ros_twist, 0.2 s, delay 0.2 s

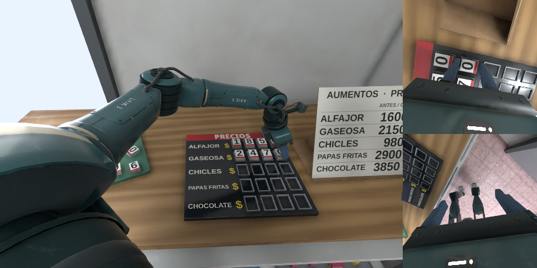R 396 -129 273, 0 0 -100, 0 -100 0, 110. L 627 149 46, 26 -28 -92, -74 -68 0, 46. Base. Head 40 40. Camera 94 55 509, 59 49 -64, 64 -77 0

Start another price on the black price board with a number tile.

right_twist: {linear: {x: 0.000, y: 0.000, z: 0.000}, angular: {x: 0.00, y: 0.00, z: 0.00}}
right_gripper: {position: 0.110}
left_twist: {linear: {x: -0.076, y: 0.108, z: 0.030}, angular: {x: 0.04, y: 0.08, z: 0.07}}
left_gripper: {position: 0.052}
cmd_vel: {linear: {x: 0.000, y: 0.000}, angular: {z: 0.00}}
head: {pan: 0.00, tilt: 0.00}
